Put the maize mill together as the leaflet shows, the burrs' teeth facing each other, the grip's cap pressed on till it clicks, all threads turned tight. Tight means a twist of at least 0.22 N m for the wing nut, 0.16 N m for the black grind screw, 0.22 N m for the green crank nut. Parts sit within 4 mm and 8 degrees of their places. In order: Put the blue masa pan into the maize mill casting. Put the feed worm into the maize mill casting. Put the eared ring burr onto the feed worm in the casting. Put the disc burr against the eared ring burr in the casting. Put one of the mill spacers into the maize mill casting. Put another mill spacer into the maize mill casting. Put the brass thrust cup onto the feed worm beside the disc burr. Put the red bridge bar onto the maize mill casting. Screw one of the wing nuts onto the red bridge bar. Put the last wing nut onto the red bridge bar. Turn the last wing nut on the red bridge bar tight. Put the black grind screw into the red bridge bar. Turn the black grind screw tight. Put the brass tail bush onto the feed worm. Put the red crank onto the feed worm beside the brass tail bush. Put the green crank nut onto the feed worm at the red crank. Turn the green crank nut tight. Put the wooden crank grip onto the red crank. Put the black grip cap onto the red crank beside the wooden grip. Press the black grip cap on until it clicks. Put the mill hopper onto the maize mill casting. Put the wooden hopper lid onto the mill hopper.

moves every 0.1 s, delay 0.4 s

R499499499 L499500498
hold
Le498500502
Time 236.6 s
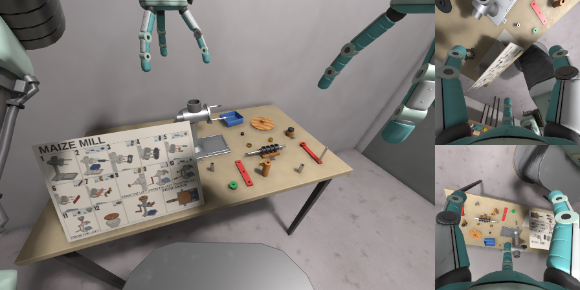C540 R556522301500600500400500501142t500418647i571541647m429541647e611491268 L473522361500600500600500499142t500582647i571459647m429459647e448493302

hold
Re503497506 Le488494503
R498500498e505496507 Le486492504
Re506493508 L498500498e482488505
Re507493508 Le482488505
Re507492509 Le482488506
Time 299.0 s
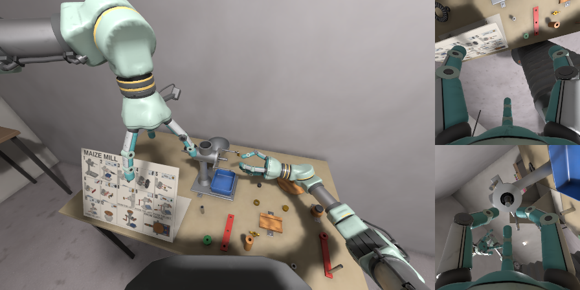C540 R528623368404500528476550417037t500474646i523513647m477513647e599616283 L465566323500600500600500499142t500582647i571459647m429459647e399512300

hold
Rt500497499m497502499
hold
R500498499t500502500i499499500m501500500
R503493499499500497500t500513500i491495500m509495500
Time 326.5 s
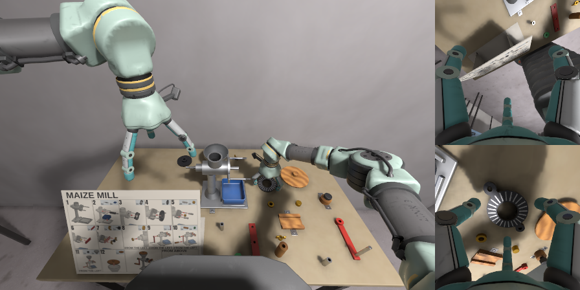C540 R561660372513598514598485514102t500441647i551529647m449529647e594574312 L465566323500600500600500499142t500582647i571459647m429459647e399512299

hold
hold
Rt500506500i495498500m504498500
hold
R501499499i495498500m504498500
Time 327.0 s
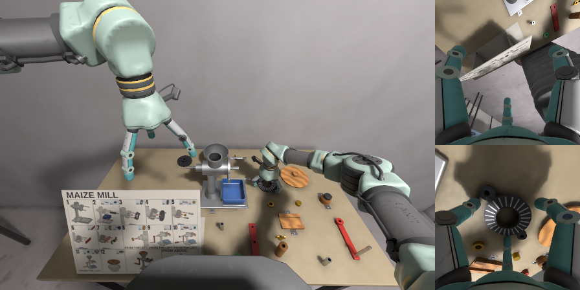C540 R562665373514598514598484514102t500441647i551529647m449529647e591578312 L465566323500600500600500499142t500582647i571459647m429459647e399512300

Ri496497500m504498500
Ri496497500m504498500
Rt500497500i496497500m504498500
Ri496497500m504498500
R500499498500500500500i496498500m504498500
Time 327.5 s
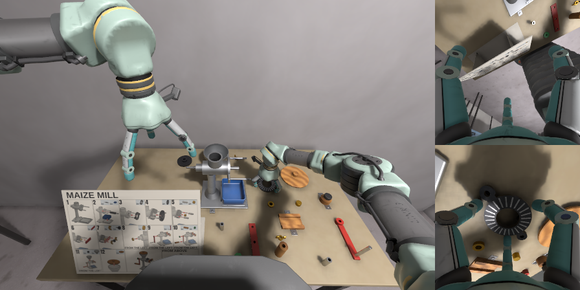C540 R562665373513598514598485514093t500445647i547527647m452527647e591578312 L465566323500600500600500499142t500582647i571459647m429459647e399512299

Ri496498500m504498500
Ri500501500m504498500
Rt500505500i495498500m504498500
Rt500513500i486492498m514492498
R500499499t500522497i475485493m525486493
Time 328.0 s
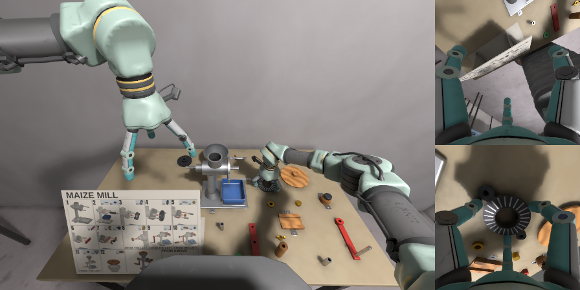C540 R562665373514598514598484514087t500444647i542524647m457525647e591578312 L465566323500600500600500499142t500582647i571459647m429459647e399512299

Rt500525495i470482489m530483489
Rm528483490
Ri472483490
Rt500523496
hold
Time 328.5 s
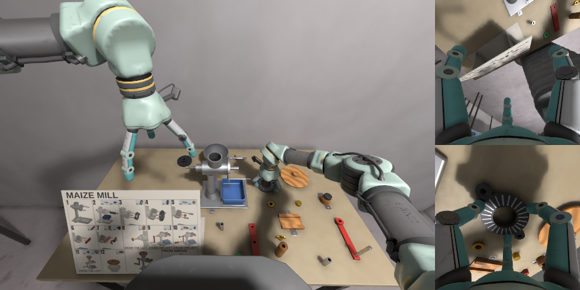C540 R562665373514598513598484514076t500449647i538522646m462522646e591578312 L465566323500600500600500499142t500582647i571459647m429459647e399512299

R499497499
hold
hold
R500497498
R500496498
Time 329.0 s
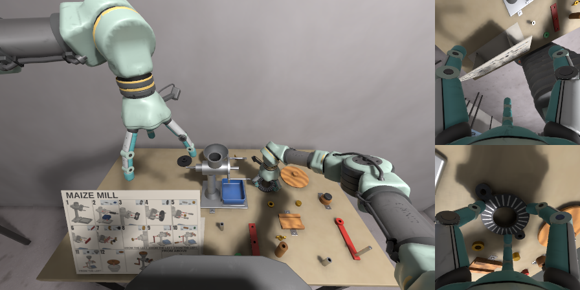C540 R562665373514598513598485514076t500450646i537523646m463523646e591578312 L465566323500600500600500499142t500582647i571459647m429459647e398512299

hold
R500496499
R499499498
Rt500527493i473484482m525485485
hold
hold
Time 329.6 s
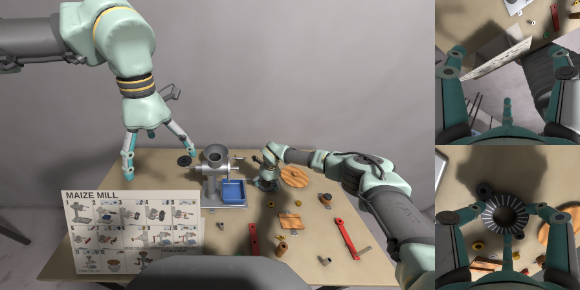C540 R562664373513598514598485514070t500455646i535521646m463521646e592577312 L465566323500600500600500499142t500582647i571459647m429459647e399512299

Ri474482484m525483486
hold
hold
hold
R500500498
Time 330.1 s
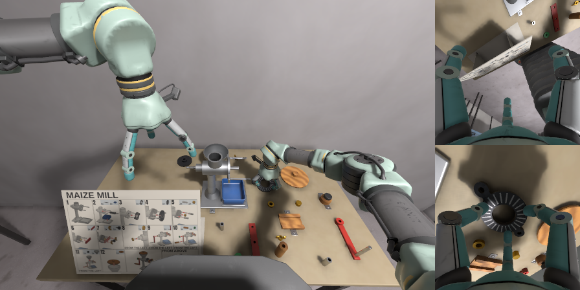C540 R562663373513598514598485514065t500455646i533520643m467520644e592577312 L465566323500600500600500499142t500582647i571459647m429459647e399512299

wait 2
R500487498t500526493i475481486m524483487
R500473497500501501500
R499462497501504506500
R497460495501508511500
R496469494500511516500
R496477494499512519500m523482488
R497485494499512520500
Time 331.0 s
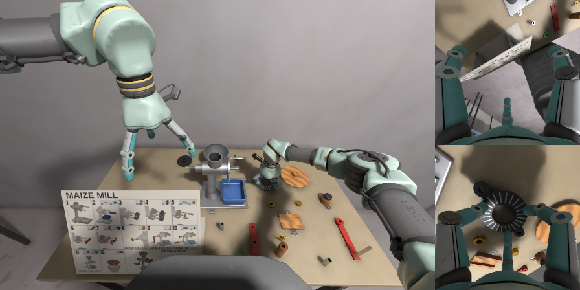C540 R562659373513598513598485514065t500455646i533519643m468520644e593575312 L465566323500600500600500499142t500582647i571459647m429459647e399512299

R497487494498512520500
R496488494498513520500
R496487493497513520500
R495488493496512520500
R496487493495512520500i475481486m522482488
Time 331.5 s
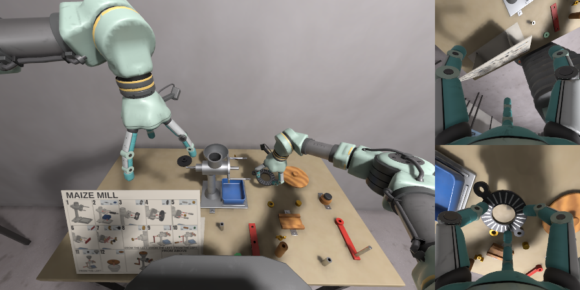C540 R560649371491599513600510498065t500454646i533519643m468519644e603571307 L465566323500600500600500499142t500582647i571459647m429459647e398512299

R496488493494512520500
R496488494494512519500
R496488494493511519500
R495488494493511519500
R496488493492511520500m521482489
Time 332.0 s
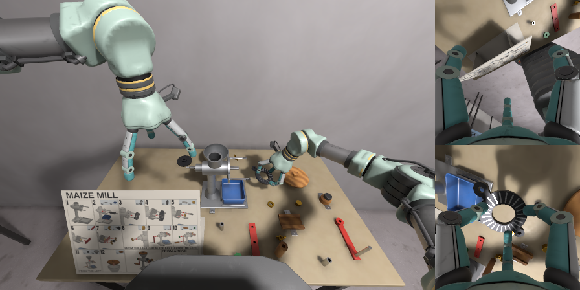C540 R557644369465593511590537479065t500454646i533519643m468519644e610575301 L465566323500600500600500499142t500582647i571459647m429459647e398512299

R496489493492511520500
R496489493491510520500
R495488494490509519500
R495488493490508519500
R495489493489508519500t500527492i476481486m520481489
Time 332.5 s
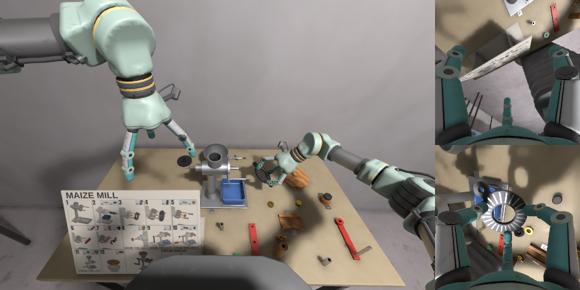C540 R555640366442581510572557460065t500454646i533519643m468519644e614580296 L465566323500600500600500499142t500582647i571459647m429459647e398512299

R495489493489508519500
R495489493488507519500
R494489494488506519500
R494489493488506519500i476481487m519482490
R494489494488505519500
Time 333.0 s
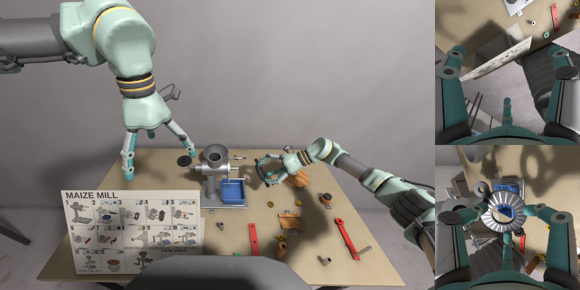C540 R553635364422562508547567442065t500454646i533519643m468519644e616586292 L465566323500600500600500499142t500582647i571459647m429459647e398512299

R494489493487505519500
R494489493487504519500
R494490493486503519500
R494490493486502519500i476480487m518481490
R493489493486502519500
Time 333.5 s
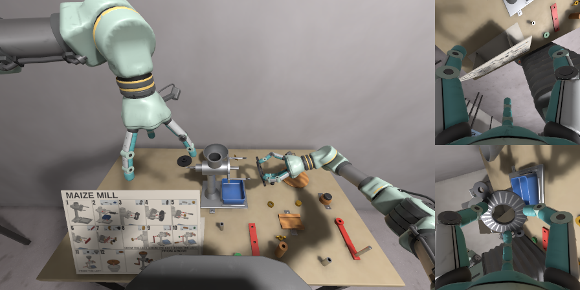C540 R550631362409540507523565427065t500454646i533519643m467519644e615591289 L465566323500600500600500499142t500582647i571459647m429459647e398512299

R491489493486501519500
R488489493486501518500
R480492494490500514500i477480487m517482491
R475494496493500509500
R479495498497500505500
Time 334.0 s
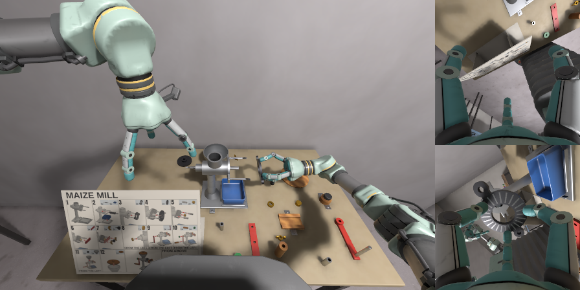C540 R548627360401514505503552414065t500454646i533519643m467519644e611597289 L465566323500600500600500499142t500582647i571459647m429459647e398512299

R488497498
hold
hold
hold
hold
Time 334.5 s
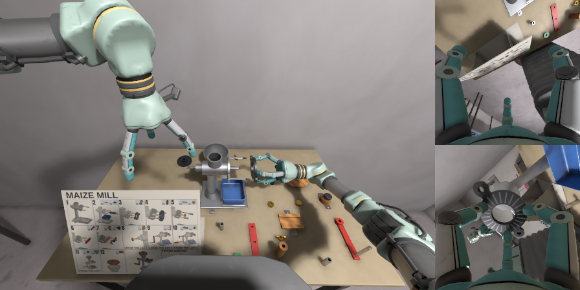C540 R540624358400498504495540409065t500454646i533519643m467519644e607603288 L465566323500600500600500499142t500582647i571459647m429459647e398512299

Ri478480488m516481492
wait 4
R498497498
R497497498
R495497498
R495498498
R494498498m515481492
R494498498
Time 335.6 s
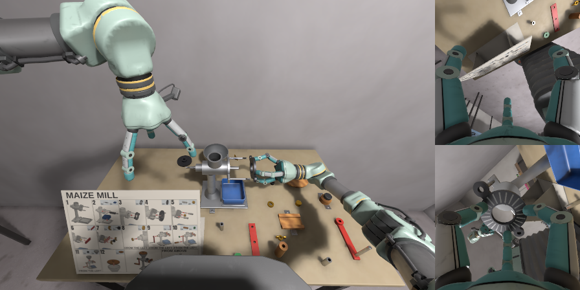C540 R540624358400498505495540409065t500454646i533519643m467519644e607603288 L465566323500600500600500499142t500582647i571459647m429459647e398512299

R493498498
R492498498
R492497498i479479488m514482492
R492497499
R493498499
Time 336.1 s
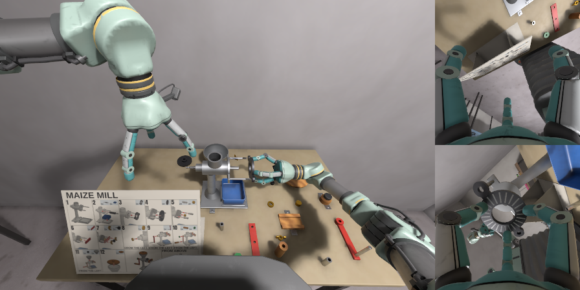C540 R538624358400498505495540409065t500454646i533519643m467519644e606604288 L465566323500600500600500499142t500582647i571459647m429459647e398512299

R493498499
hold
hold
hold
hold
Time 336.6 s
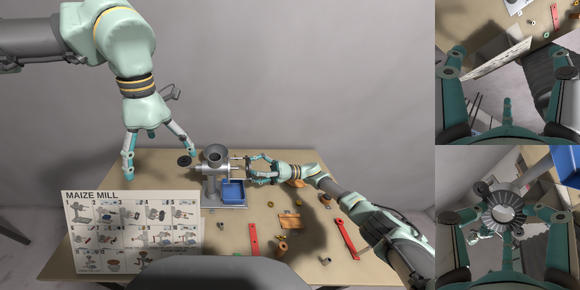C540 R535624358400498505495540409065t500454646i533519643m467519643e606604288 L465566323500600500600500499142t500582647i571459647m429459647e398512299

R490498498
R479498498
R469498498
R465497499
R466497499
R470497499500501500500
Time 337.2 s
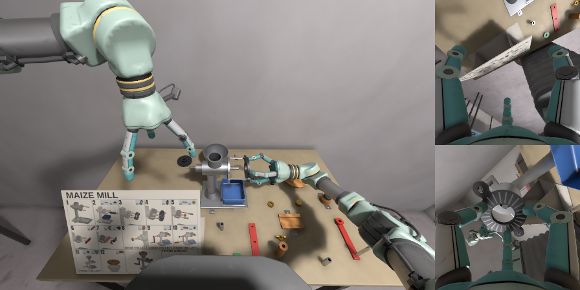C540 R533624358400498505495540409065t500454646i533519643m467519643e605605289 L465566323500600500600500499142t500582647i571459647m429459647e398512299

R478498499
R485498499
R492498499
hold
hold
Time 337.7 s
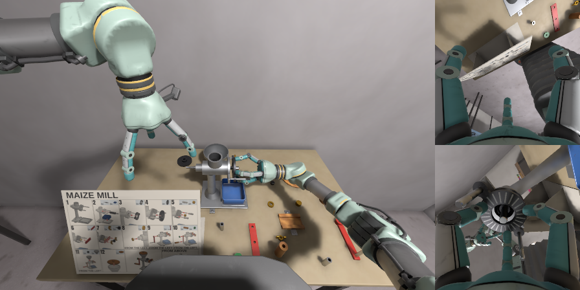C540 R519624358400498505495540409065t500454646i533519643m467519643e600608290 L465566323500600500600500499142t500582647i571459647m429459647e399512299

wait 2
Rt500515497i489490496m508492497
R497498498t500499500i500500501m501500500
Rt500498501i501501502m499501502
R496498498t500497501i503501504m497501503
R495498498t500495500i504502503m496502503
R496498499t500494500i508505503m492504502
R506499499t500495500i511507503m492504501
